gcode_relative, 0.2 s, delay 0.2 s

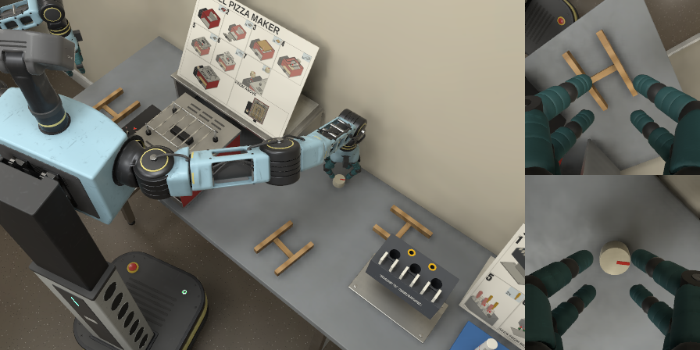R 492 -556 926, 0 -1 -100, 38 -92 0, 32, tips 18 -24 131, 19 24 131, -19 24 131, -19 -24 131. L 400 300 1081, 0 0 -100, 73 68 0, 34, tips 19 25 131, 19 -25 131, -19 -25 131, -19 25 131. Base. Camera -399 -705 2237, 49 23 -84, 43 -90 1

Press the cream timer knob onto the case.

T1 G91 G1 X0.2 Y-0.4 Z-0.3 A0.0 B0.0 C0.0 S32.0
T2 G91 G1 X0.2 Y-0.4 Z0.1 A0.0 B0.0 C0.0 S35.0
